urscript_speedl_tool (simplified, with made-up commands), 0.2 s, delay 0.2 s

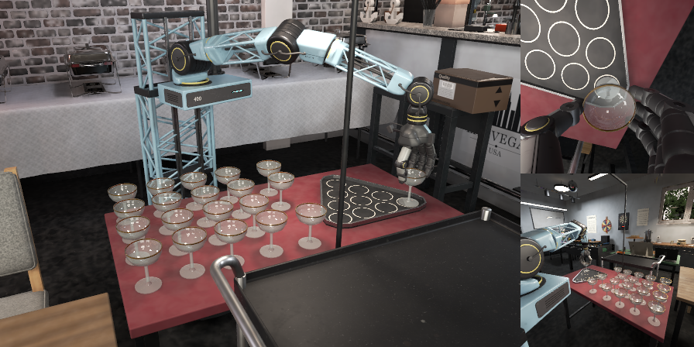R 505 571 1352, 3 100 1, 76 -3 65, 79, tips 0 -49 176, 30 44 178, 0 54 178, -30 46 178. Base. Camera 689, 0 39 92, 100 1 0

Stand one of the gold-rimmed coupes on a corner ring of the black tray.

speedl(in_tool([0.000, 0.000, 0.000, 0.00, 0.00, 0.00]), a=5)
rq_move(86)
set_thumb([0.000, -0.022, 0.000])
set_index([0.000, 0.019, 0.000])
set_middle([0.000, 0.017, 0.001])
set_ring([0.000, 0.017, 0.000])
set_base([0.000, 0.000, 0.00])
